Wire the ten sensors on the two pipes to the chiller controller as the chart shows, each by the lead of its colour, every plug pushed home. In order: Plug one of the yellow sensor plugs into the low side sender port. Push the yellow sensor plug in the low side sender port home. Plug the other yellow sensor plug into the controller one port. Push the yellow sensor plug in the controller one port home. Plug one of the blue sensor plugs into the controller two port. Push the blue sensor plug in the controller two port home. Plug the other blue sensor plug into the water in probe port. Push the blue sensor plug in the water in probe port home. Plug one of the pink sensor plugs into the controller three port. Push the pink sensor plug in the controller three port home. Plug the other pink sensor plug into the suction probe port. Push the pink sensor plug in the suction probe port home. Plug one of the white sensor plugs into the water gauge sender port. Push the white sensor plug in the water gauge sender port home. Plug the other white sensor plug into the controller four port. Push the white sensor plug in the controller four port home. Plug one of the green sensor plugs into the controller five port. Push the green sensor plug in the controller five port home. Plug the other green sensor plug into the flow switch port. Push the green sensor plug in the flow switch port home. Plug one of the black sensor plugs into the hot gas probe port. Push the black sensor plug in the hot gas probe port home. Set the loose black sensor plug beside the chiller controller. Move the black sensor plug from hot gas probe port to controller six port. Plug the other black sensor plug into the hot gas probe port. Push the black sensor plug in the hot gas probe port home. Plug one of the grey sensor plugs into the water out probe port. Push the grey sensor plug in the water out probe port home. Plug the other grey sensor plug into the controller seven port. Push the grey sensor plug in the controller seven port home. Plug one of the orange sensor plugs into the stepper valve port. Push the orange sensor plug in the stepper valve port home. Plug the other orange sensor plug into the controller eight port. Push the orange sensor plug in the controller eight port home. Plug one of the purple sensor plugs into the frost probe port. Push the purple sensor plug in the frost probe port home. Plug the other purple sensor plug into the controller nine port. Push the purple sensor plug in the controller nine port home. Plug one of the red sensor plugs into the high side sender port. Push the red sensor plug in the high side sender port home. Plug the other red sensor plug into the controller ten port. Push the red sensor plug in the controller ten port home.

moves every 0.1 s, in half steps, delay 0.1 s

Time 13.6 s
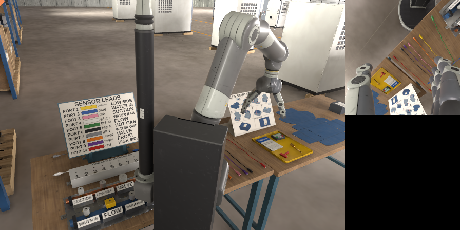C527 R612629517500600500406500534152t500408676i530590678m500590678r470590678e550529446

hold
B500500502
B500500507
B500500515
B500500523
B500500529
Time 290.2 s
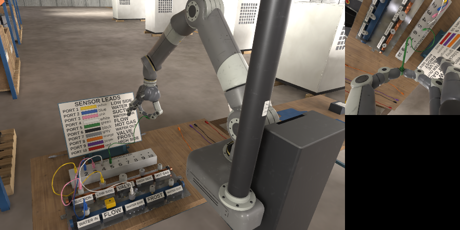C527 R470646523491600500413492549006t500483658i530595676m500512661r470608670e525517462

R445472416477492508500
R445474416477492510500
R445478414477492510500
R445480414477492508500
R445484414477492508500
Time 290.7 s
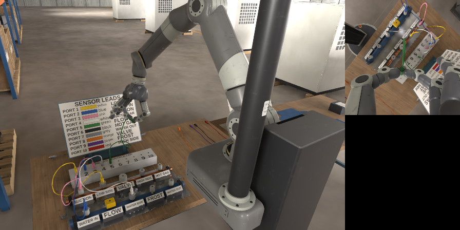C527 R455638498484597480410494543006t500483658i530595676m500512661r470608670e526514459

R444486412477492508500
R444486412477494508500
R446488412479494508500
R448494409479492506500
R450506411477492506500t500516489i500499501m500476484
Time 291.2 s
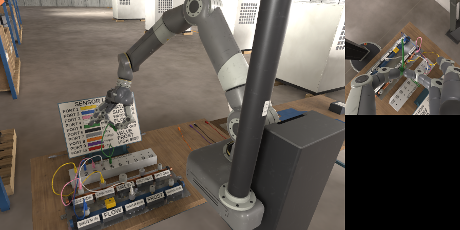C527 R438634470480588458407496537006t500483658i530595676m500512661r470608670e521517459

R460522420477492508500t500517489m500475483
R472542430477492508500t500518488i500500501m500474482
R489564445477494506500
R504584463479494506500e474564551
R515598481479494506500
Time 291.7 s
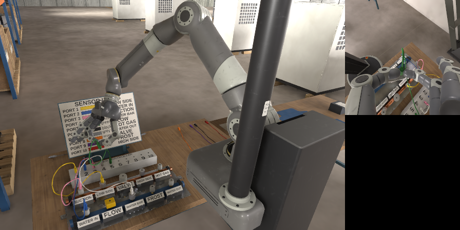C527 R430643451480578440405498530006t500483658i530595676m500512661r470608670e515526466

R523604492479494506500
R521606494479494506500
R519606491478494504500
R514604489482496503500
R512596488486496502500t500516489i500499500m500476484
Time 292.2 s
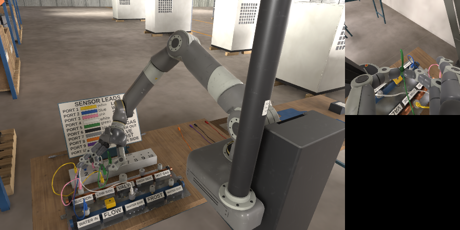C527 R435671447482562424403500523006t500483658i530595677m500512661r470608670e510553483

R510576490490498502500t500517489m500475483
R507556491494500501500t500516489m500476484r500499500
R503536495t500514491m500479487
R502518498t500513491i500499500m500481488
R502506500t500510494i500498501m500486492r500494503
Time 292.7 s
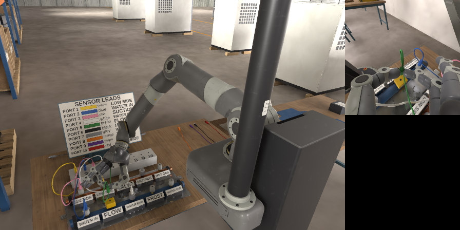C527 R437690444483555418402501521006t500483658i530593677m500512661r470606671e507574488

Rt500509494i500499500r500493504
R500500500i500501500
Rm500487492r500495502
hold
hold
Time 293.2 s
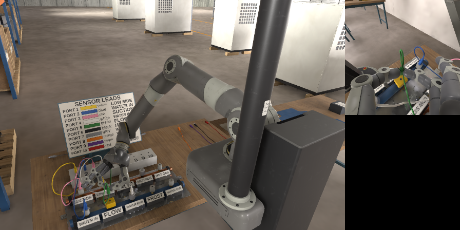C527 R437691444482555419402500522006t500483658i530594677m500512661r470598675e507574488

R502504500i500501499m500487493r500497501
R502512502502500500500
R502522502504500501500
R502528502504500501500
R502528500
R502524500502500500500
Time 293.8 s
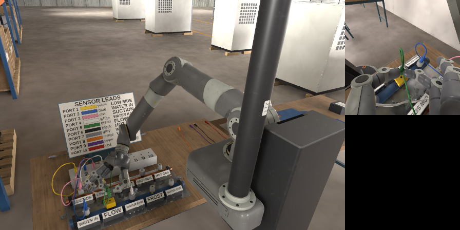C527 R437696444482557420402500521006t500483658i530594676m500512661r470595676e507576488

R502516500
R502510500
Rt500509495m500485491
R500502500
hold
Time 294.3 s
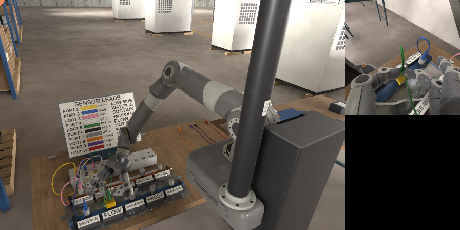C527 R438700444482558420402500521006t500483658i530595676m500512661r470595676e506579488

hold
hold
R498500500
R494502501
R488502502
R484502503
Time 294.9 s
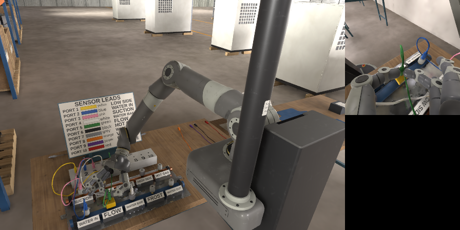C527 R437700444482558420402500521006t500483659i530595676m500512661r470595676e506580488

R480502503
R477500506
R479500506
R482498503
R494498501
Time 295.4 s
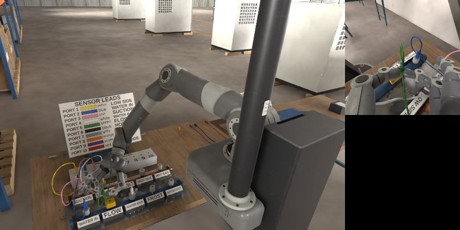C527 R431701446482558420402500521006t500483659i530595676m500512661r470595676e503583486

R504498499
R514498498
R520498497
R524498496
R523500494
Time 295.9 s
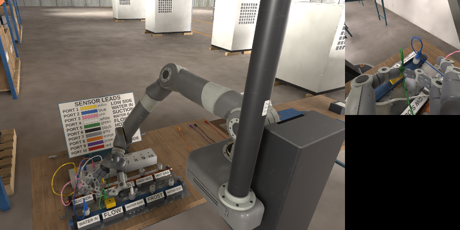C527 R433700445482558420402499522006t500483659i530595676m500512661r470595676e504581487

R518500497
R510500498
R506504499
R502506500
R500508500
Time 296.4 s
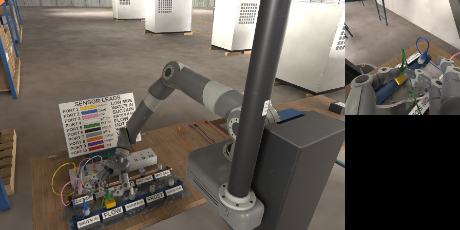C527 R437700444482558420402499521006t500483659i530595676m500512661r470595676e506580488

R500512500
R502514500t500511494m500483490
R502516502t500513493m500481488
R500514502t500514492m500478486
R502512502t500516491m500476484
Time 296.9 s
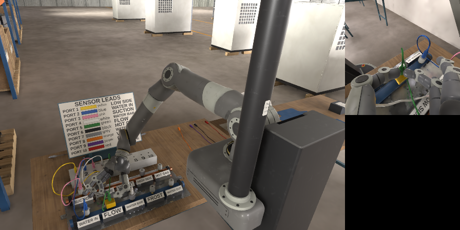C527 R437702444482558420402500521006t500483658i530595676m500512661r470595676e505582488

R502510500t500517489m500474481
Rt500518488m500472480
hold
hold
hold
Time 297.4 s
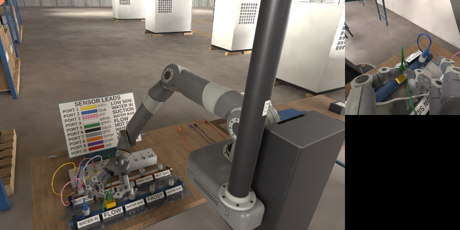C527 R437703444483558420402500521006t500483659i530595676m500512661r470595676e505583488

hold
Ri500501500m500473481
Rt500513492i500509496m500481487r500509496
Rt500503497i500517491m500497495r500517491
Rt500496499i500522486m500507499r500522487
Rt500495500i500519487m500508500r500516489
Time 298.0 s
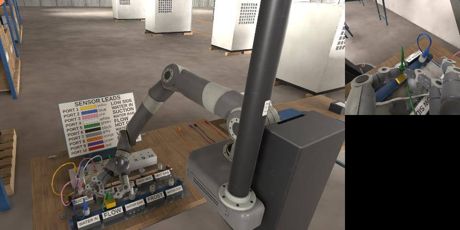C527 R437703444482558420402500521006t500483659i530602673m500512660r470603673e505583488

Rt500495500i500514489m500509501r500514489
Rt500496500i500509493m500504501r500509492
Rt500497500
R500500500502500502500
R499498494508500499500m500499500
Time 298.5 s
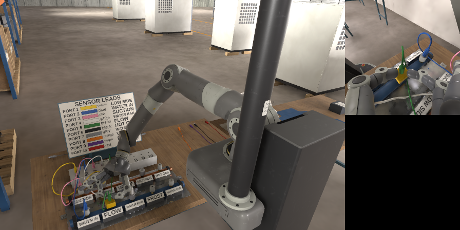C527 R437704444483558421402500521019t500477658i530625657m500520660r470624657e505583488

R498496490514500498500
R500496488516500497500
R500494490516500497500t500501500
Rt500502500
hold
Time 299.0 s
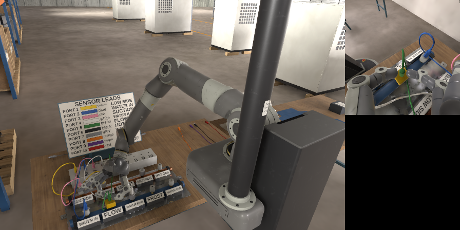C527 R437703442484567428402499521019t500477658i530625657m500519660r470624657e502575485

hold
hold
hold
Rt500504500m500495500
hold
Rt500504500m500495500
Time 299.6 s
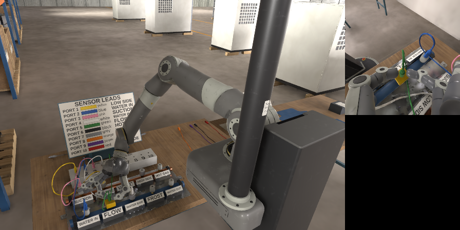C527 R437703442484568428402499521014t500480658i530625657m500517660r470624657e502574484

Rt500499500m500498500
Rt500505497i500497503m500490495r500498502
Rt500511493i500493506m500481488r500495504
Rt500516490i500493506m500475483r500493506
R500502500i500492506m500477484r500492506
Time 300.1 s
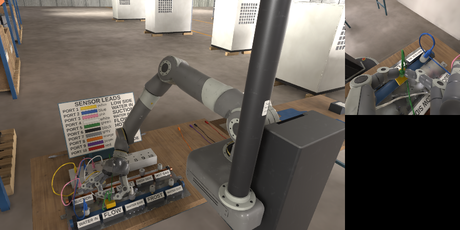C527 R437703442484568428402499521008t500482657i530623659m500513659r470623658e502574484

R500506502t500516492i500492506m500476485r500492506e495500495
R500512502i500492506r500492506
R500518502i500492505r500492505
R500520502i500492505r500492505
R500520502i500492505r500492505
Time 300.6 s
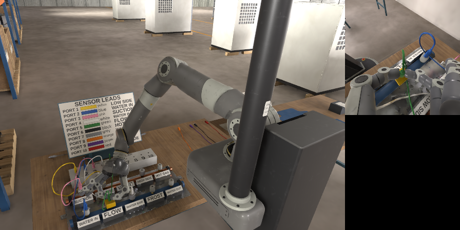C527 R437705442484568428402499521007t500483656i530609669m500513659r470609668e501575484

Rt500515492i500492505m500475485r500492504
Ri500493504r500492504
Ri500496502r500493504
hold
R500512502i500498501r500495503
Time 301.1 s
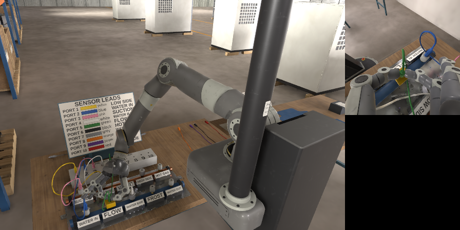C527 R437705442484568428402499521007t500483656i530600675m500513659r470599674e501575484

R500506502
R500500502
R500498502
R500496502
R500496500
R500496500
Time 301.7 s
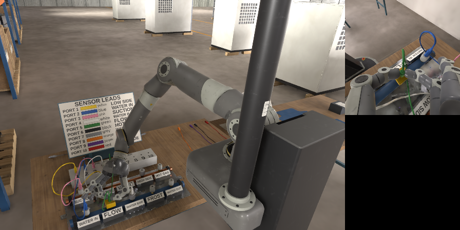C527 R437704442484568428402499521007t500483657i530598675m500513659r470595676e501575484

hold
hold
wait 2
R500494500
hold
R500494502
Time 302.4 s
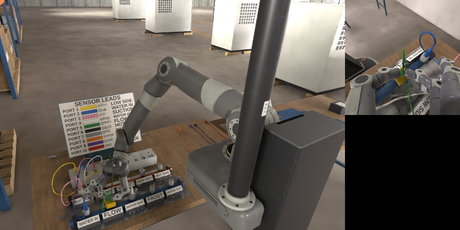C527 R437704442484568428402499521007t500483657i530598675m500513660r470595676e501575484

hold
hold
hold
R502494500
R502492500
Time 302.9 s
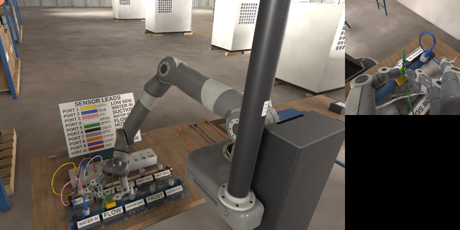C527 R437704442484568428402499521007t500483657i530598675m500513660r470595676e501575484

Ri500499500m500475483
hold
hold
R500490502i500498501
R500484502
R502482500
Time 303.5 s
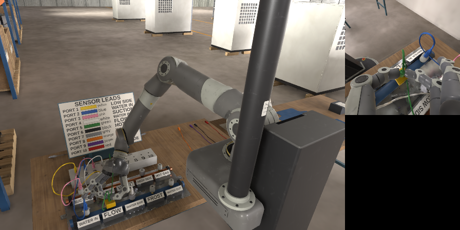C527 R437703442484568428402499521007t500483657i530596676m500513660r470595676e502573484

R502490502
R500496502
hold
hold
hold
hold
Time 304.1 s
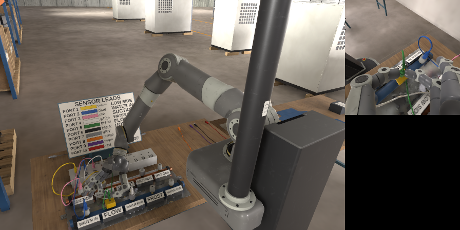C527 R437700442484568428402499521007t500483657i530595677m500513660r470595676e502571484

R500502500
hold
hold
R500500500
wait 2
R500504500
R500508500
R500512500
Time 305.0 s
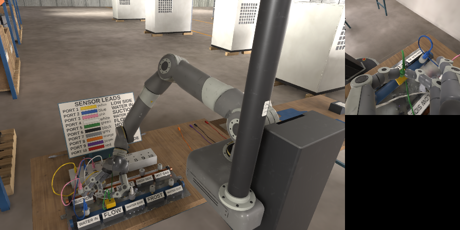C527 R437701442484568428402499521007t500483657i530595677m500513660r470595676e502572484

R502516500
R502518500
R502520502
R500520502
R500520502
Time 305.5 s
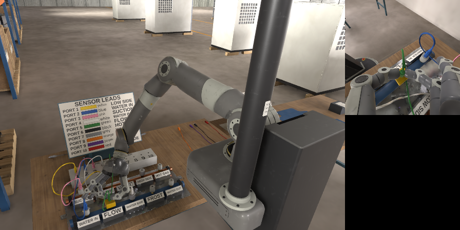C527 R437704442484568428402499521007t500483657i530595677m500513659r470595676e501575484

hold
hold
R500506502
R500500502
R500498502
